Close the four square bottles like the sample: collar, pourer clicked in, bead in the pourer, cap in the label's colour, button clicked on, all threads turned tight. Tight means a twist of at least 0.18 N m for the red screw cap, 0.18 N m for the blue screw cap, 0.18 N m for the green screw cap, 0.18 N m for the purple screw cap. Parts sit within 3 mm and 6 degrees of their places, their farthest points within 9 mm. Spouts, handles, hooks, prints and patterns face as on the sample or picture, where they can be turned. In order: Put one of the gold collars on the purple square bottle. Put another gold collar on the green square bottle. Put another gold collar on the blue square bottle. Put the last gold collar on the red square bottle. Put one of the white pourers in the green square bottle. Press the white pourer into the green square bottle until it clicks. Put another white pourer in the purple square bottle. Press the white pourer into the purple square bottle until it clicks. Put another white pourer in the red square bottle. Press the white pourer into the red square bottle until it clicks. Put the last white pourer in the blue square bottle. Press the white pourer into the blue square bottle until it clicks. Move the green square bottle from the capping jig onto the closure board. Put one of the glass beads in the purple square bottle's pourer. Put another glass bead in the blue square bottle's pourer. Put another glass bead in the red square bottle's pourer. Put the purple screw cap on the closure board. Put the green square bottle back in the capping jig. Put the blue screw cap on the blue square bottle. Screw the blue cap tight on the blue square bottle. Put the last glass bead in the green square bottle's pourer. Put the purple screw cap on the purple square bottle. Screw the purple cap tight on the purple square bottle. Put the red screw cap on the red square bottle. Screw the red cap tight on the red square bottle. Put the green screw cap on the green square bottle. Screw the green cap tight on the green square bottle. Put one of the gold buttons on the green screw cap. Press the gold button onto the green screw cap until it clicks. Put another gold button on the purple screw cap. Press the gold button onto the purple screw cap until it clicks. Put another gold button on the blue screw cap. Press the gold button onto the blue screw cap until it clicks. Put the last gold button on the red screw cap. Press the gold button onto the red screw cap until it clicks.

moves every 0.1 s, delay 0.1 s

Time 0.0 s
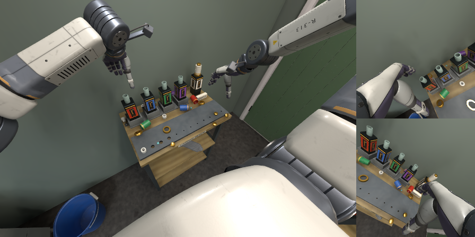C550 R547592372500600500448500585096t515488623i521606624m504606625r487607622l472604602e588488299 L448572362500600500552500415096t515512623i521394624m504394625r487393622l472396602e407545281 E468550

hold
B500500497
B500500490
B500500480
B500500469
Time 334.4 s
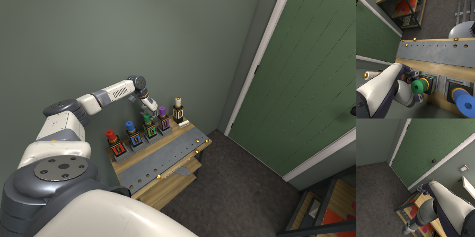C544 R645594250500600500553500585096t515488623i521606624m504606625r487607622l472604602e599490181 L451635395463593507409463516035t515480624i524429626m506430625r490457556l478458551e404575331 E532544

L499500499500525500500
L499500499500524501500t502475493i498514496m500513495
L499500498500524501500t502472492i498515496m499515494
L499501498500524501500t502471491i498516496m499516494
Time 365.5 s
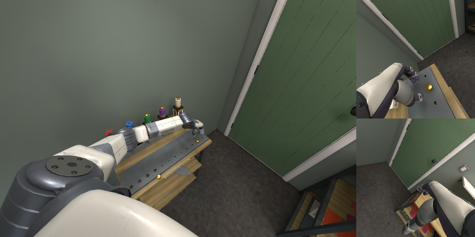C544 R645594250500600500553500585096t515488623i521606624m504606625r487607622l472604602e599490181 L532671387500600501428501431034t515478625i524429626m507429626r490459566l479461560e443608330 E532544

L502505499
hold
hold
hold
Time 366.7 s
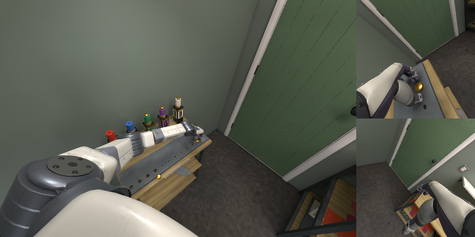C544 R645594250500600500553500585096t515488623i521606624m504606625r487607622l472604602e599490181 L534685387501600501428501431034t515478625i524429626m507429626r490459566l479461560e449612327 E532544

hold
L500501500500500500500
hold
hold
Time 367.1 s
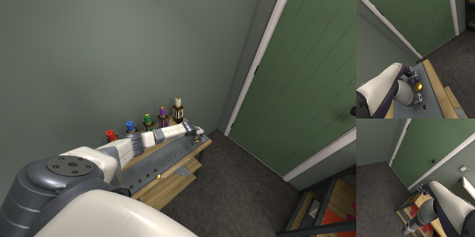C544 R645594250500600500553500585096t515488623i521606624m504606625r487607622l472604602e599490181 L534685387500600501428501430034t515478625i524429626m507429626r490459566l479461560e450612327 E532544

Lt500494500i500506500m500506500
hold
Lt500494500i500506500m500506500
Lt500493500i500506500m500506500
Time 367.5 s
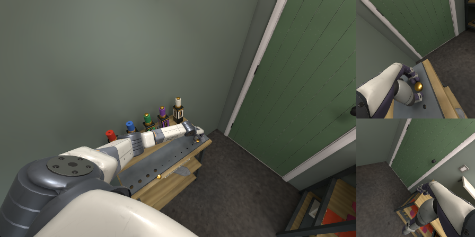C544 R645594250500600500553500585096t515488623i521606624m504606625r487607622l472604602e599490181 L534685387500600501428501431028t515477625i524433626m507433626r490459566l479461560e450612327 E532544

Lt501493500i500506500m500506500
Lt501492499i500501499m500501499
Lt501494498i500503499m500502499
Lt501492498i499504499m499503499r500500498l500500498
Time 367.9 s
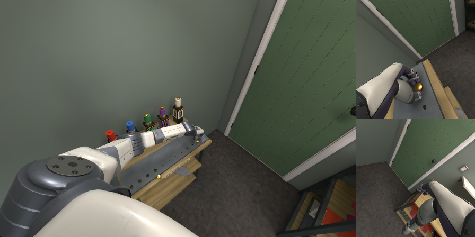C544 R645594250500600500553500585096t515488623i521606624m504606625r487607622l472604602e599490181 L534685387500600501428501431021t515474626i524437626m507438626r490459566l479461560e449612327 E532544

L500502501r500500497
Ll500500497
Lm500503499r500500497
hold
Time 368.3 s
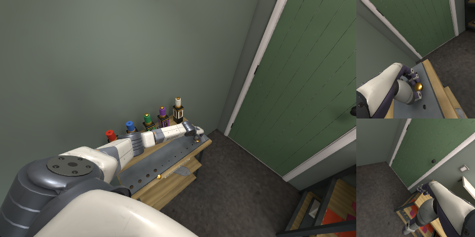C544 R645594250500600500553500585096t515488623i521606624m504606625r487607622l472604602e599490181 L534685387500600501428501431020t515473625i524437626m506438626r490459563l479461557e450612327 E532544

Ll500499498
L500500500
L499492500
L495481500
L481470497
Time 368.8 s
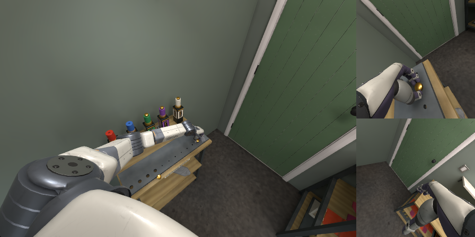C544 R645594250500600500553500585096t515488623i521606624m504606625r487607622l472604602e599490180 L533683386500600501428501431020t515472625i524437626m506438626r490459561l479460555e449612327 E532544

L466465494500501500500
L455464492
L451466491
L450468491499502500500
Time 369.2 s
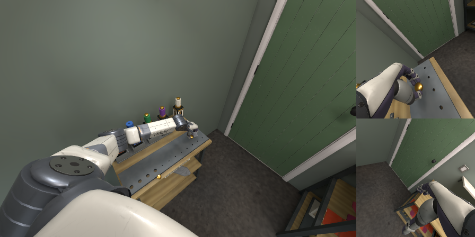C544 R645594250500600500553500585096t515488623i521606624m504606625r487607622l472604602e599490181 L519669384500600502428501431020t515473625i524437626m506438626r490459561l479460555e433607328 E532544

L450469492t499493499r500499499
L450470492499502500500e450464494
L450470492500502500500
L449471492500502500500
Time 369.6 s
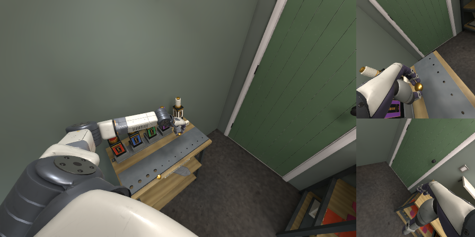C544 R645594250500600500553500585096t515488623i521606624m504606625r487607622l472604602e599490180 L498656381500600502426501433020t513473625i524437626m506438626r490459560l478460555e411596326 E532544

L448471492499502500500
L448472493499502500500
L449472494499502500500t502493498
L449473494
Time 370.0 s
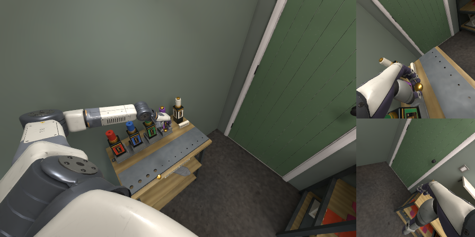C544 R645594250500600500553500585096t515488623i521606624m504606625r487607622l472604602e599490181 L477644378500600502424501435020t513473625i524438626m506438626r490459560l478460555e393576320 E532544

L448473495499502500500
L448474495
L448476496500501500500
L450478498500501500500
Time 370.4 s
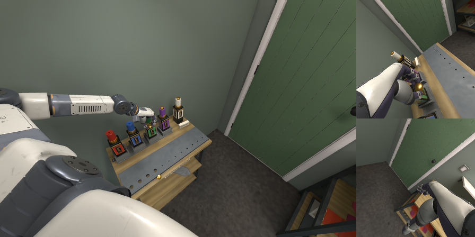C544 R645594250500600500553500585096t515488623i521606624m504606625r487607622l472604602e599490181 L455633375500600501423501437020t514473625i524437626m506438626r490459560l478460555e383552312 E532544

L452480500
L454483502499501500500
L458487504499502500500
L469494506
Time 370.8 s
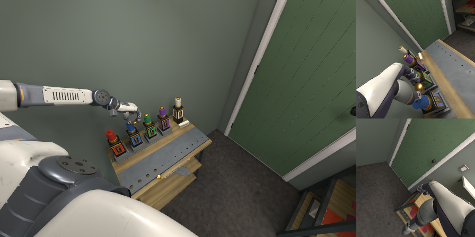C544 R645594250500600500553500585096t515488623i521606624m504606625r487607622l472604602e599490181 L435625376500600501422501438020t514473625i524437626m506438626r490459560l478460555e380536302 E532544

L481500507
L492502505
hold
hold
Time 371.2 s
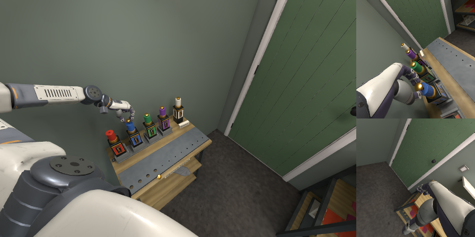C544 R645594250500600500553500585096t515488623i521606624m504606625r487607622l472604602e599490180 L428625378500600501421501438020t514473625i524437626m506438626r490459560l478460555e378537300 E532544

L500500499
hold
L500501500
L500504500
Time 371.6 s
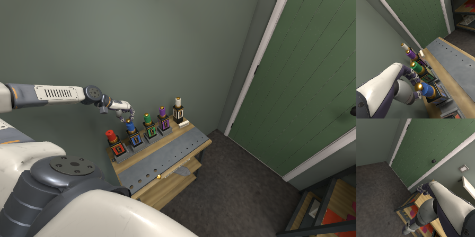C544 R645594250500600500553500585096t515488623i521606624m504606625r487607622l472604602e599490181 L428625378500600501421500438020t514473625i524437626m506438626r490459560l478460555e378537300 E532544

L500506500
L500508499
L500508499
L500507500
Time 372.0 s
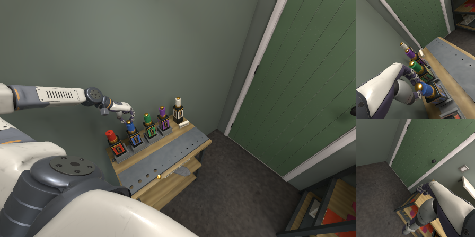C544 R645594250500600500553500585096t515488623i521606624m504606625r487607622l472604602e599490181 L428627377500600501421500438020t514473625i524437626m506438626r490459560l478460555e378538300 E532544

L500504500
L500502500
hold
hold
L500501500t500497499i500502499m500501499
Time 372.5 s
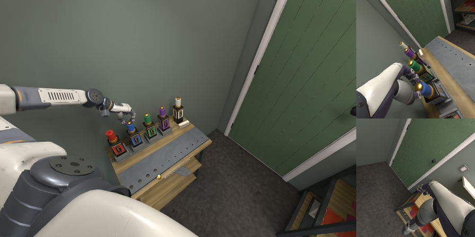C544 R645594250500600500553500585096t515488623i521606624m504606625r487607622l472604602e599490181 L428629378500600501421500438020t514473625i524437626m506438626r490459560l478460555e378539301 E532544

Lt501500500i500501500m500501500
Lt500502500i500498500m500498500
L500499500t500504500i500495500m500495500
L499497500t500507500i500490500m500490500r500500501l500500501
L499494500t501504500i500493500m500492500r500500502l500501502
L499492500t501501500m500496500r499500503l501502503
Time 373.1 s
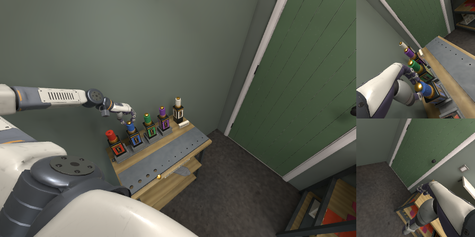C544 R645594250500600500553500585096t515488623i521606624m504606625r487607622l472604602e599490181 L428628378500600501421500438030t514477625i524432626m506432626r490459561l478460555e378539301 E532544

L500492499499500500500t501499500l501501503
Li500501500m500501500r500500502l500500502
L500499500t500499500r500500502
Ll500500501
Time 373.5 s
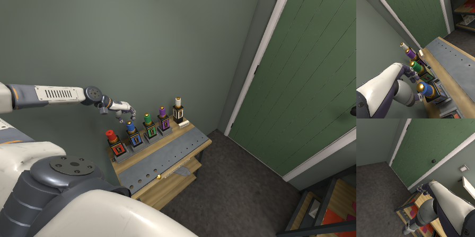C544 R645594250500600500553500585096t515488623i521606624m504606625r487607622l472604602e599490181 L428626377500600500421500438035t515478625i524428626m506428626r490459564l479461558e378538300 E532544

Lr500501501
Lr500501501
Lt500494500i500507500m500506500
hold
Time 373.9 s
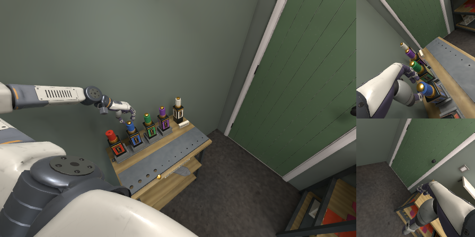C544 R645594250500600500553500585096t515488623i521606624m504606625r487607622l472604602e599490181 L428626377500600500421500438033t515477625i524430626m506429626r490460566l478461559e378538300 E532544

Lt500494500i500507500m500506500
Lt500495500i500507500m500506500
Lt500495500i500507500m500506500
Lt500495499i500507499m500506499
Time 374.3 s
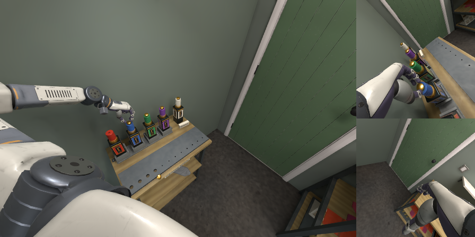C544 R645594250500600500553500585096t515488623i521606624m504606625r487607622l472604602e599490181 L428626377500600500421500438016t515470625i524439626m506438626r490460566l478461559e378538300 E532544

Lt500494499i500507499m500506499
Lt500495500i500506500m500505500
Li500505500m500505500
Lt500496500m500505500
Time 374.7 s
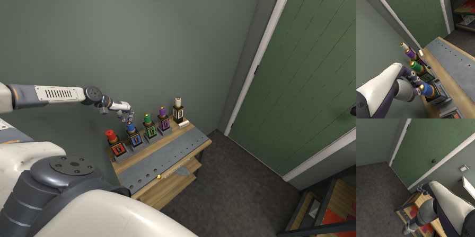C544 R645594250500600500553500585096t515488623i521606624m504606625r487607622l472604602e599490181 L428626377500600500421500438002t515463624i524447626m506445625r490460566l478461559e378538300 E532544

L500504500t500495500
L500511500t500495500
L500516500t500497499i499501499m500501499
L499521499t501492497i499504499m500503499r500500499l500500499
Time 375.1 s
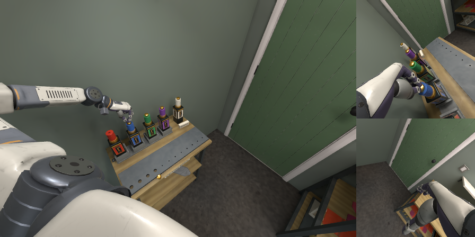C544 R645594250500600500553500585096t515488623i521606624m504606625r487607622l472604602e598490181 L428626378500600501421501438000t515461625i524451625m506450625r490460566l478461559e378538301 E532544

L498525500r500500498l500500498
L498528500
L498530500i499502499r500500498
hold
